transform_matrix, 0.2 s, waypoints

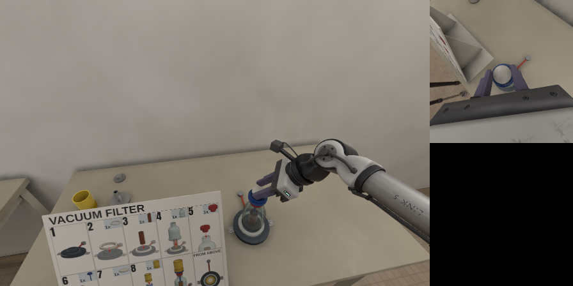R 572 -200 219, 33 51 -80, 84 -54 0, 39. Base. Camera 255 -14 666, 77 -13 -62, -17 -99 0
matrix: 0.427 0.842 0.330 0.572 0.672 -0.539 0.508 -0.200 0.606 0.005 -0.796 0.219; gripper: 0.039
base: 0.000 0.000 0.000

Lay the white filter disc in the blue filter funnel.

matrix: 0.427 0.842 0.329 0.572 0.672 -0.539 0.508 -0.200 0.605 0.004 -0.796 0.216; gripper: 0.037
base: 0.000 0.000 -0.001
